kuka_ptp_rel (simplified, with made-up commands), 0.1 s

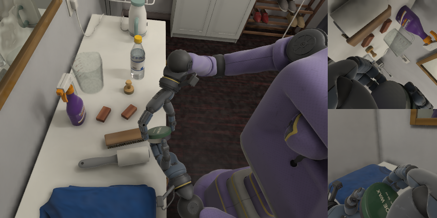R joints 36 37 -17 113 68 -73 41, 505 -173 208, -13 67 -73, 98 18 -1, 68, tips 16 13 107, 26 97 103, 7 97 103. L joints 37 -5 -41 67 120 -40 82, 519 -154 185, 13 -66 74, -13 73 67, 61, tips 16 -3 106, 26 -79 107, 7 -79 107. Torso joints 338. Camera 633 126 735, -22 -56 -80, -97 23 11

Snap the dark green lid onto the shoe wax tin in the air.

R: PTP_REL {A1 0.04, A2 -0.19, A3 -0.19, A4 -0.23, A5 -0.19, A6 0.13, A7 -0.10}
R: GRIP(53.8)
L: GRIP(45.9)
